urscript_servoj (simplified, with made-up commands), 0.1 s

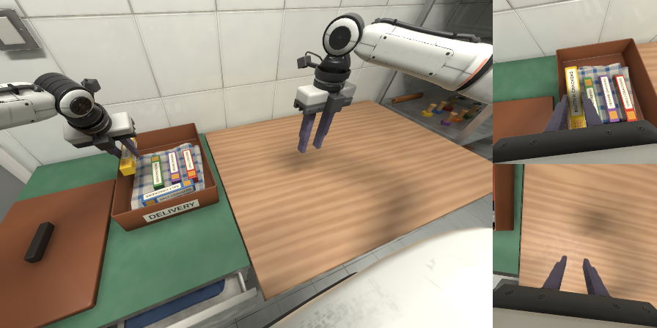R joints 108 67 -97 101 99 -98 37, 439 -370 181, 0 0 -100, -5 -100 0, 41. L joints 104 17 -114 67 89 -58 49, 688 116 135, 47 -3 -88, -5 -100 0, 31. Torso joints 350. Base. Head -25 44. Camera 144 -35 503, 65 -30 -69, -42 -91 0
right: servoj([1.8838, 1.1729, -1.6920, 1.7620, 1.7226, -1.7130, 0.6462])
right: rq_move(174)
left: servoj([1.8150, 0.3007, -1.9862, 1.1638, 1.5559, -1.0167, 0.8634])
left: rq_move(194)
set_torso([0.350])
set_base([0.000, 0.000, 0.0000])
set_head([-0.4361, 0.7683])

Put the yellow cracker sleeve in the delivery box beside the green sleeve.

left: servoj([1.8158, 0.3039, -1.9860, 1.1698, 1.5533, -1.0140, 0.8714])
left: rq_move(199)
set_base([0.000, 0.000, -0.0002])
